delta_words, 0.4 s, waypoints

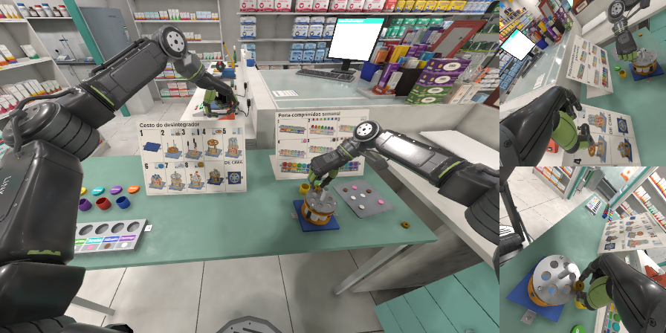R 243 442 403, 0 100 1, -100 0 -7, 8, tips 12 30 124, 17 63 125, 7 45 70, -10 42 62, -21 41 56. L -89 236 521, 0 100 0, -87 0 -49, 16, tips 17 -25 107, 17 -69 108, 7 -44 74, -10 -41 66, -21 -39 60. Base. Camera 557, 0 66 76, 100 0 0

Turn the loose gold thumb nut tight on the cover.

R near 1 open 8t502495500i500506500m500500499r500500500l500500500 L right 0 open 1t499500500i500501500m500500499r500500500l500500500 B500500500
